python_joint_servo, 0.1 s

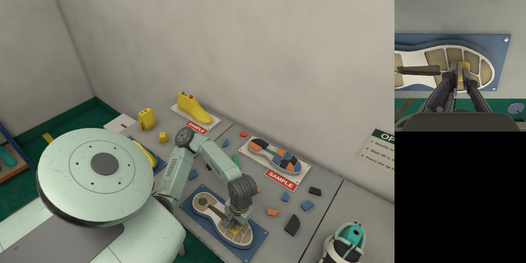R joints -28 106 57 132 55 102 67, 433 -197 43, 0 0 -100, 1 -100 0, 9. Torso joints 477. Base. Camera 56 -383 916, 52 50 -69, 67 -74 -3
arm.servo_j([-0.494, 1.854, 0.986, 2.303, 0.958, 1.780, 1.173])
arm.gripper.move(0.009)
torso.move(0.477)
base.move(0.000, 0.000, 0.000)

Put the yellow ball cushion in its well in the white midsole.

arm.servo_j([-0.527, 1.869, 0.922, 2.273, 0.943, 1.814, 1.183])
